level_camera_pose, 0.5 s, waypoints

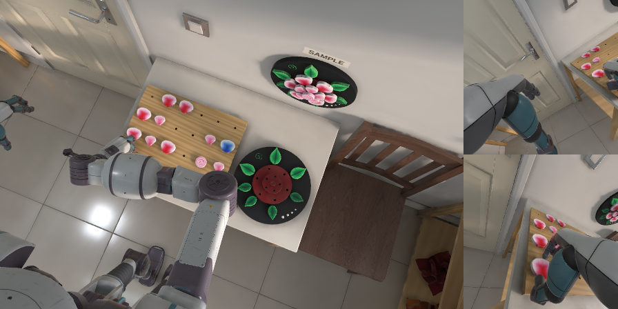R -406 1387 325, 0 100 0, 67 0 74, 26, tips 24 26 133, 25 90 135, 9 54 92. L -702 1176 370, 0 100 1, -36 1 -93, 119, tips 22 14 152, 30 -130 154, 6 -130 154. Base. Camera 1412, 0 97 23, 100 0 0
R399847331500600500567500574026t500500500i500500500m500500500 L325794342500600501464501407119t500500500i500500500m500500500 B500500500

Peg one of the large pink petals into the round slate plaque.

R399844331499600501568500574011t500507498i501493498m500500492 L325794343500600500464500407119
